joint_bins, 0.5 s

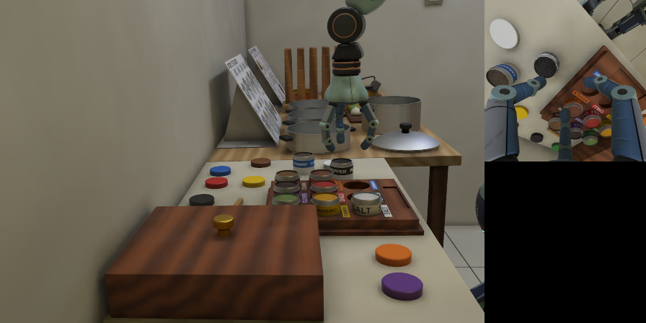R joints 4 4 130 3 36 -112, 326 -22 105, 1 1 -100, -28 96 1, 68, tips 0 -42 146, 36 20 147, -36 21 146. Torso joints 193. Base. Camera 300 1046 367, 23 -93 -27, -97 -23 -6

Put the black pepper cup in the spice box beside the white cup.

151 143 122 136 120 102 122 128 128 128 128 128 128 128 128 128 128 128 128 128
